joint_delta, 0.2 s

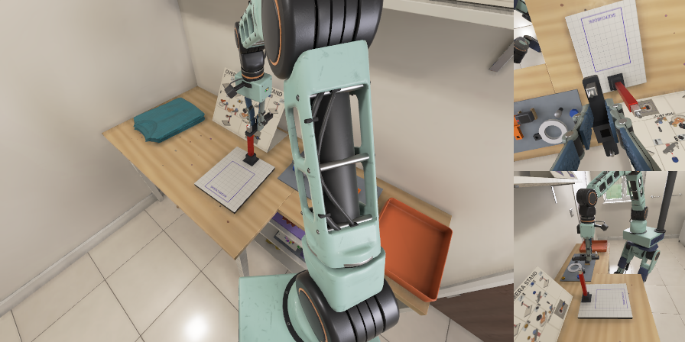R joints -18 30 -9 84 1 62 50, 585 96 301, 8 -5 -100, 64 77 1, 23. Torso joints 382. Base. Camera -4 130 753, 63 -4 -78, -6 -100 0

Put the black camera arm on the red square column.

R493530501453500518511477 B500500500
